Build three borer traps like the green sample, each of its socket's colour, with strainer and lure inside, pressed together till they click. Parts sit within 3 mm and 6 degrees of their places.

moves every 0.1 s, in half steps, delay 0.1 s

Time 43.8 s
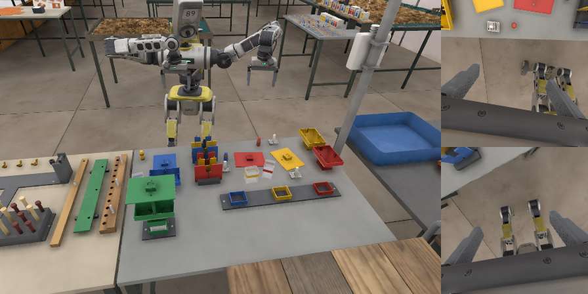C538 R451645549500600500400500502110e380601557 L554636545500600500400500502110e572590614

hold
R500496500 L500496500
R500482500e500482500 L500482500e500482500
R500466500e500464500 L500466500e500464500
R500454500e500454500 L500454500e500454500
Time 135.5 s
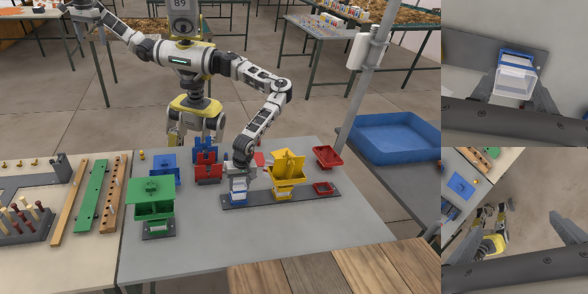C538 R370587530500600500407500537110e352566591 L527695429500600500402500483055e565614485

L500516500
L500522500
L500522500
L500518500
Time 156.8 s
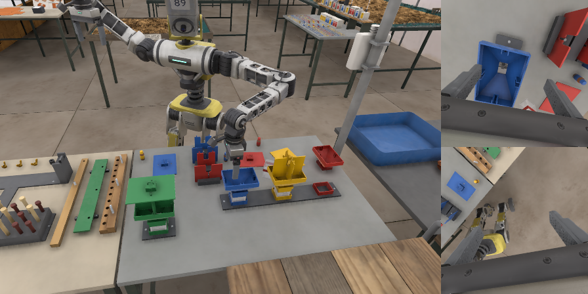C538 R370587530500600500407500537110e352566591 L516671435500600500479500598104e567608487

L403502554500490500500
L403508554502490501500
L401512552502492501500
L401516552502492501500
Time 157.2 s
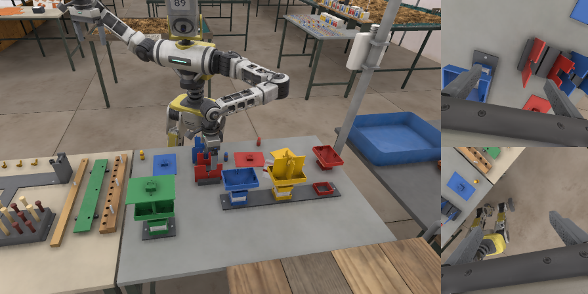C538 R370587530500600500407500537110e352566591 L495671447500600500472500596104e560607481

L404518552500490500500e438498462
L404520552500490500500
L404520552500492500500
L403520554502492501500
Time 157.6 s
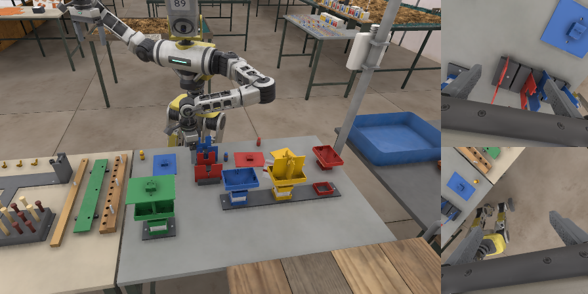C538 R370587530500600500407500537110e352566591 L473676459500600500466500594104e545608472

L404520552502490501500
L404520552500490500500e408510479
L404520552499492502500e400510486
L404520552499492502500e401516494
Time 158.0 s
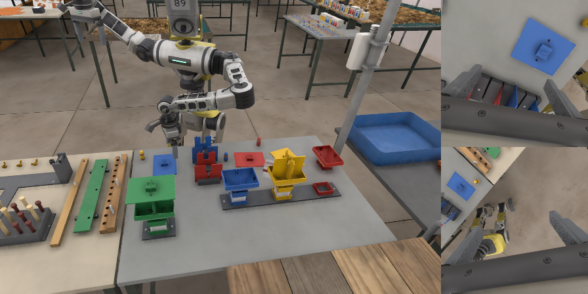C538 R370587530500600500407500537110e352566591 L452680470500600500460500591104e526611466

L404520552502492501500e400518501
L402520551502490501500e397514509
L407522552500490500500
L408518550499492502500
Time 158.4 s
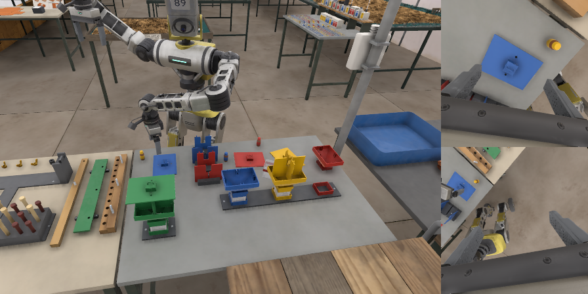C538 R370587530500600500407500537110e351566591 L431685482500600500453500588104e503614467

L413518547499494502500
L432514536500494500500
L452510526
L475504513500498503500
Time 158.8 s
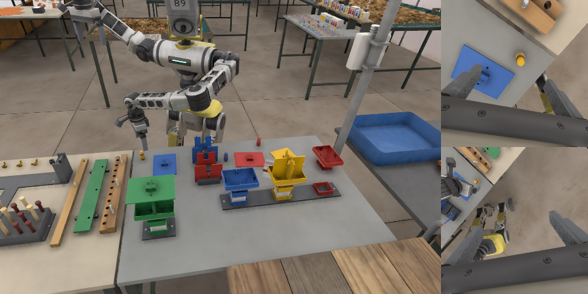C538 R370587530500600500407500537110e352566591 L415688491501600500449500586104e484618473

hold
L500500500
L500500500500500500500
hold
L501504498500500500460
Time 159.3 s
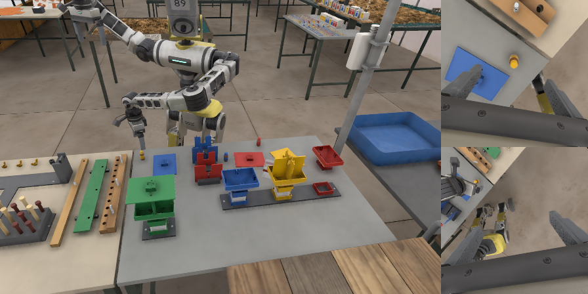C538 R370587530500600500407500537110e352566591 L413688492500600500448500586104e481619474

L501520498500500500460
L500538497500500500460
L498546499500500500464
L500544500e495518506
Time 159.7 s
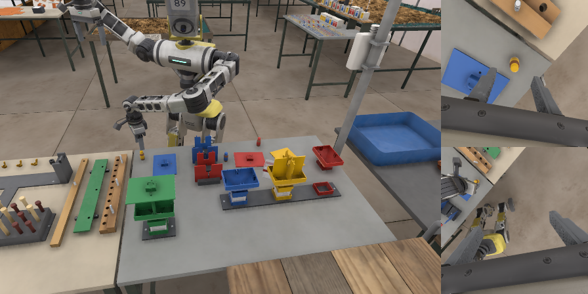C538 R370587530500600500407500537110e352566591 L413694492500600500448500586043e481622475

L500538500
L500530500
L500522500
L500514500
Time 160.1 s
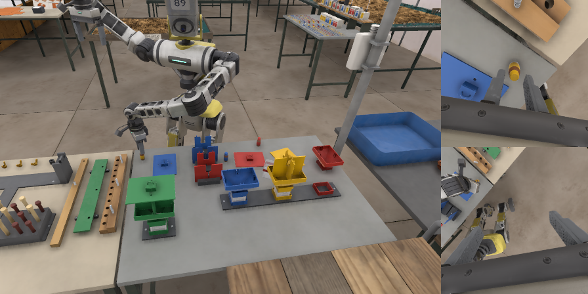C538 R370587530500600500407500537110e352566591 L413701492500600500448500586032e480626476

L500508500
hold
hold
hold
L500500500500500500480
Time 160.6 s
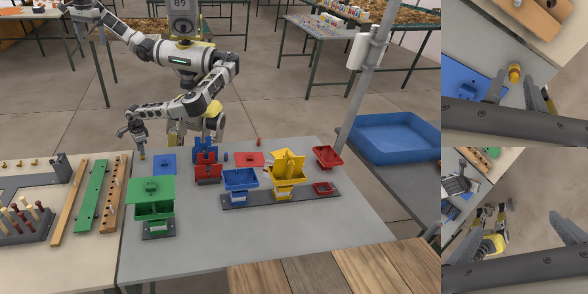C538 R370587530500600500407500537110e352566591 L413703492500600500448500586032e480627476

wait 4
L500500500500500500495
hold
hold
L500472500
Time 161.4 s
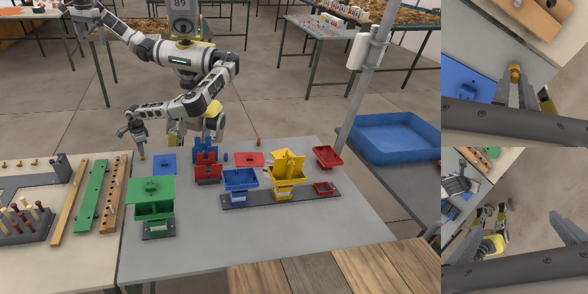C538 R370587530500600500407500537110e352566591 L412703492500600500448500586015e480627476

L501444498
L512434491
L526438482
L547442468e552458472
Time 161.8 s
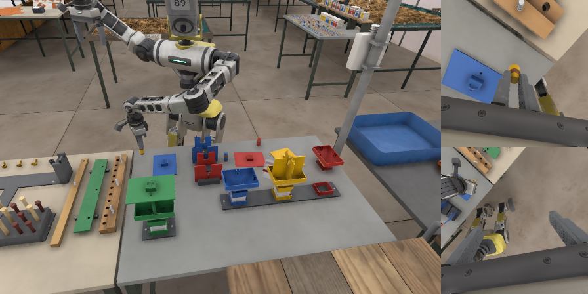C538 R370587530500600500407500537110e352566591 L414692490500600500448500586015e482622474

L566450455
L578458444
L583466442
L584468441
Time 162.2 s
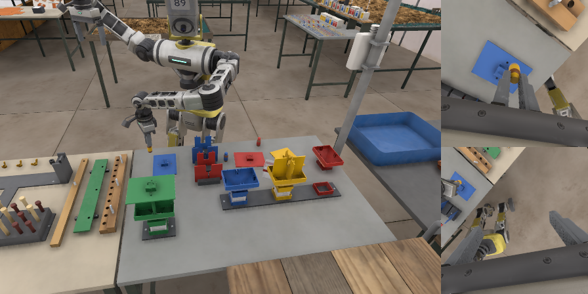C538 R370587530500600500407500537110e351566591 L429681480499600500448500586015e497614468

L584468441e589472490
L584468441
L584470441
L580470443
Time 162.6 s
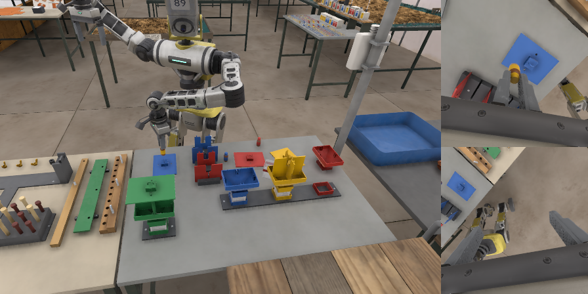C538 R370587530500600500407500537110e352566591 L447674467499600500448499586015e516609466

L573472448
L559478460
L542484472
L521492483
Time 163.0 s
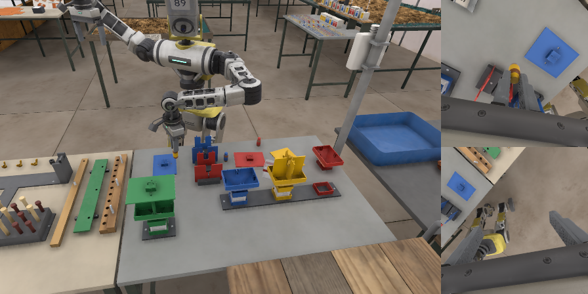C538 R370587530500600500407500537110e352566591 L462669457499600500448499586015e532607468

hold
L500500500
hold
B499500500
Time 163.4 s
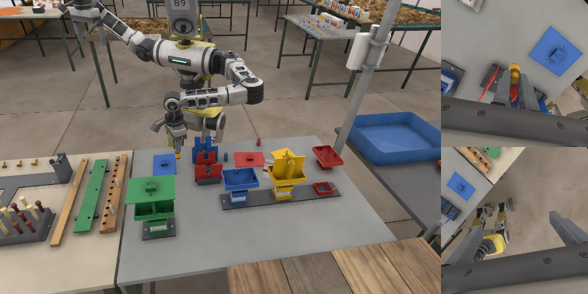C538 R370587530500600500407500537110e352566591 L463668456500600500448500586015e534607468

B492500495
B481500487
B467501478
L499496504 B455501470
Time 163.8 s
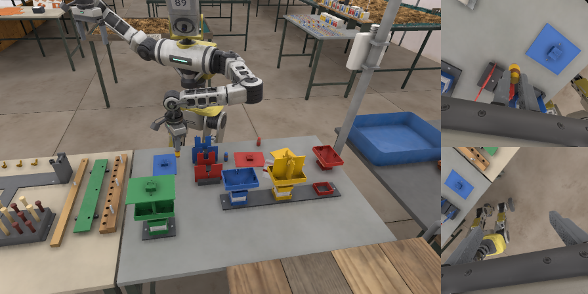C538 R371588537500600500408500540110e353566597 L462669460500600501450499587015e534607471

L499498504 B446502464
B440502460
R500500503 B438502458
B440502460
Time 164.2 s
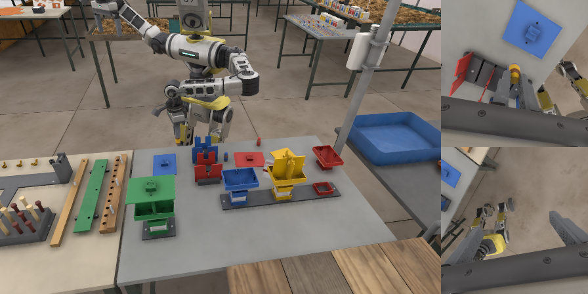C538 R378587571500600500413500550110e366566629 L460668484500600500461500592015e532607484

B446502463
B454502469
L500502497500500500500 B465501476
B478501485
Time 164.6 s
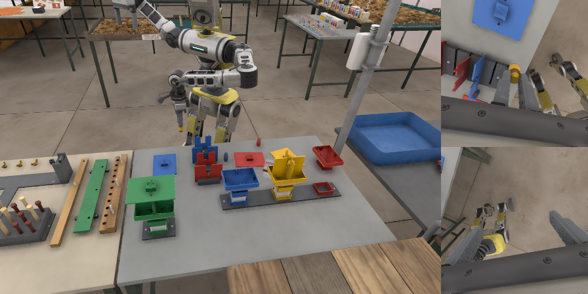C538 R388587601500600500419500558110e383566662 L460668506500600500470500596015e532607500

R498500493 L500502497 B492500494
R498502493 L499502494 B500500506
B502500521
R501500498 B500500535
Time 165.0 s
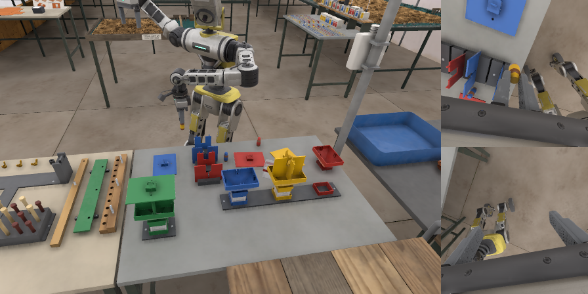C538 R390588604500600500419500559110e387566669 L462668509500600500471500596015e533607503

L504498501 B499500548
B499500558
R500500497 B500500566
B500500571
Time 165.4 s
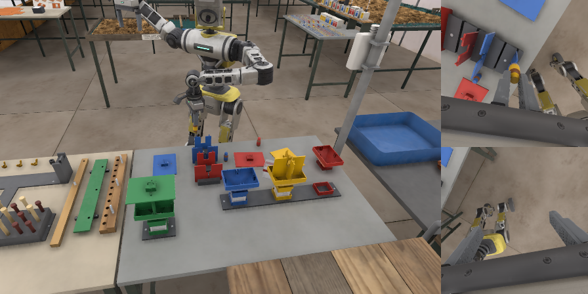C538 R394587588500600500411500546110e382566653 L480668505500600500456500590015e549607510

L500500500500498500500 B500500573
B499500571
B499500567
B500500560
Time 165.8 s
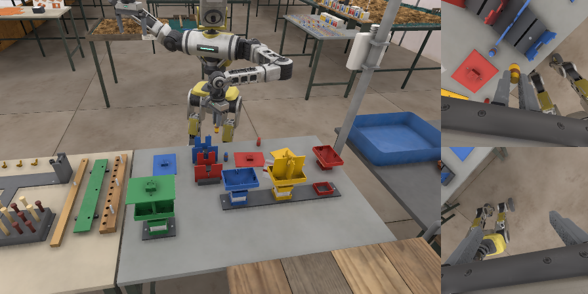C538 R404587567500600500403500525110e378566628 L505668505500600500437500578015e572607524

B500500549
B500500537
B500500524
R498500503 L497500500 B501500510
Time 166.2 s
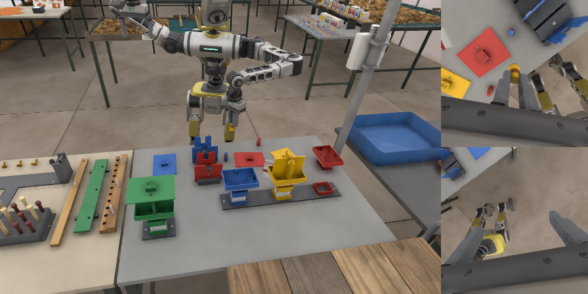C538 R412587555500600500401500512110e378566610 L521668507500600500427500568015e586607537

L496500499501502498500 B508500501
B521500499
L500502497500500500500 B536500500
B548500500
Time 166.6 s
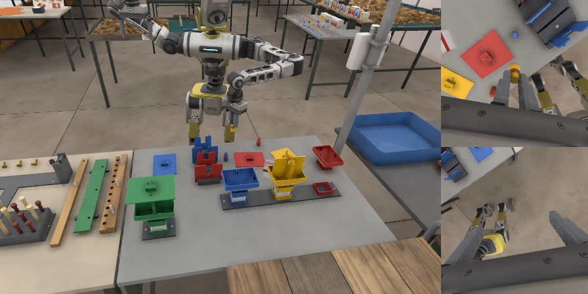C538 R412587549500600499401500511110e378566604 L521668502500600500427500569015e586607534

B556500500
B558500500
B557500501
B551500501
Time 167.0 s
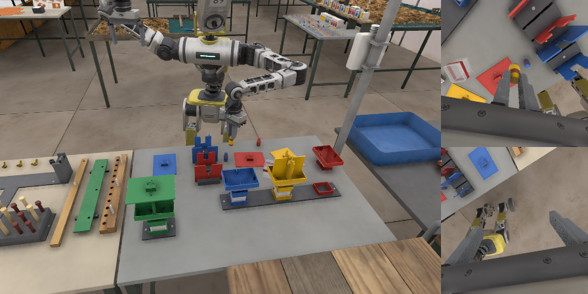C538 R409587524500600500401500511110e375566581 L519668478500600500427500568015e584607512

B541500500
B528500500
B514500500
hold
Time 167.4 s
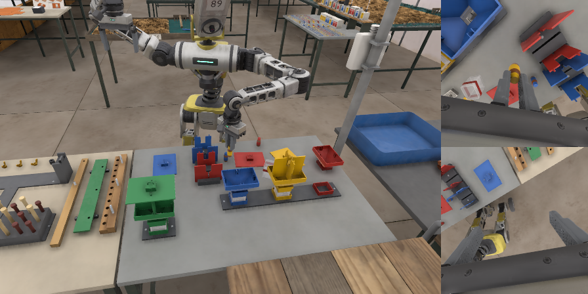C538 R407587508500600500401500511110e373566563 L517669461500600500427500568015e582607493

hold
hold
hold
hold
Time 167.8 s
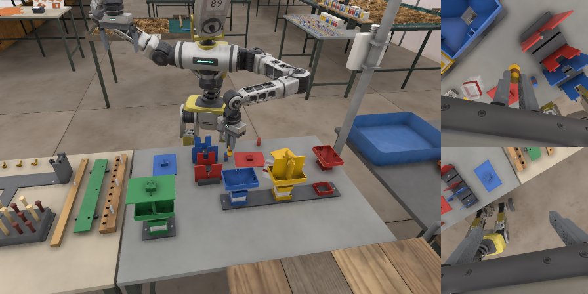C538 R407587508500600500401500511110e373566562 L517668462500600500427500568015e582607493

hold
L511492496500488500500
L525484491500476500500
L538474484500464500500
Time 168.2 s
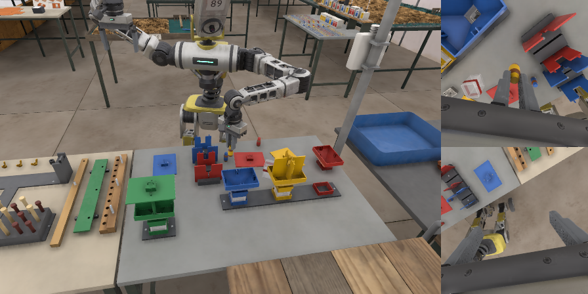C538 R407587508500600500401500511110e373566562 L519667461500600500423500564015e582607493

L548468481500454500500
L552464479500446500500
L556462477500444500500
L556462477500444500500
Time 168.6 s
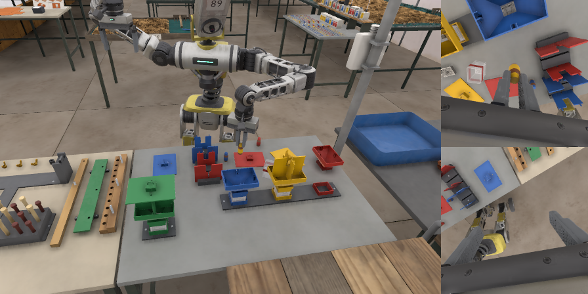C538 R407587508500600500401500511110e373566562 L529660457500600500405500533015e588605497

L556462477500444500500e519484518
L556462477500444500500e518478519
L557462478501444498500
L556462477501444498500
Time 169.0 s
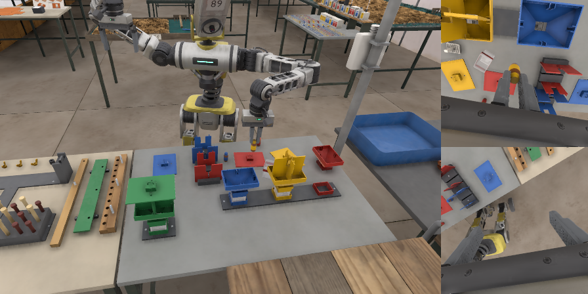C538 R407587508500600500401500511110e373566562 L541652451500600500400500490015e593601501

L556462477500444500500
L556464477498444499500
L556468477498444499500
L556472477500444500500
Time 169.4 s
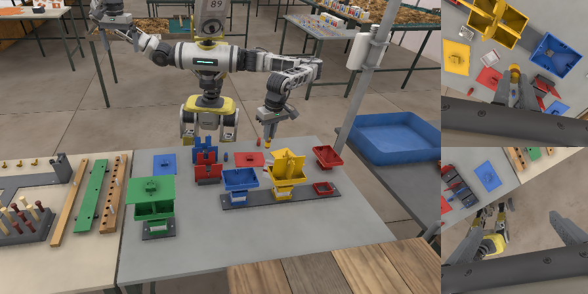C538 R407587508500600500401500511110e373566562 L553644447500600500414500450015e595599504

L556476477500444500500
L556484477500444500500
L554492476500444500500e502492504
L549508480500450500500
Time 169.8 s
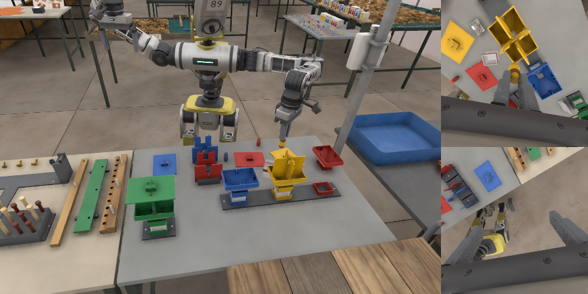C538 R407587508500600500401500511110e373566562 L566639441500600500442500418015e596598505

L541522483498458499500
L529534489500474497500
L515534494500488500500
L504524498500494500500
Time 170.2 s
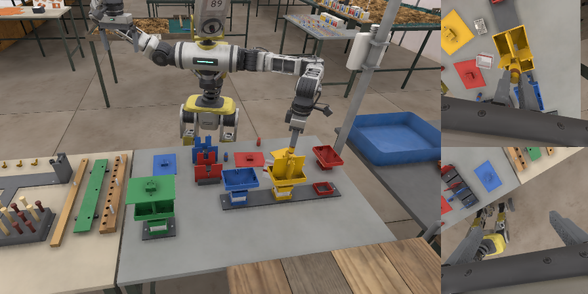C538 R407587508500600500401500511110e373566562 L573644438500600500466500406015e597599506

hold
hold
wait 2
L501502498
L500506497500500503500
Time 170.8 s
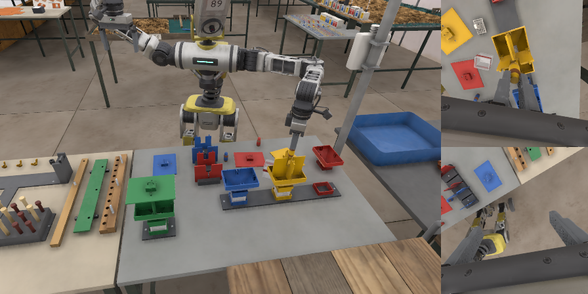C538 R407587508500600500401500511110e373566562 L573647438500600500468500405015e597600506

L500512497
L500516500
L500524500
L500530500
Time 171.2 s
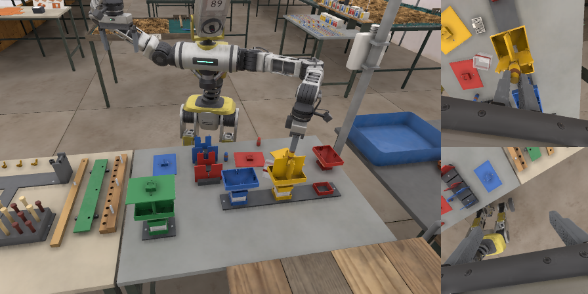C538 R407587508500600500401500511110e373566562 L573649438499600500468500405015e597601506

L500534500
L500532500
L500526500
L500520500
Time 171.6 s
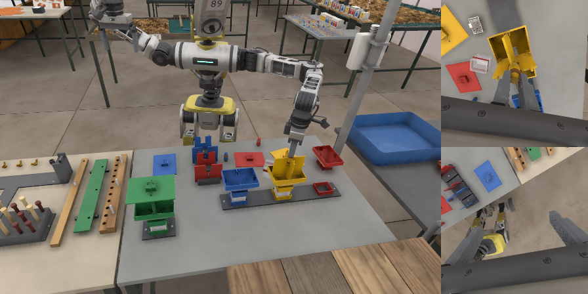C538 R407587508500600500401500511110e373566562 L573656438499600500468500405015e598603506

hold
hold
L500500500
hold
L500500500500500500513
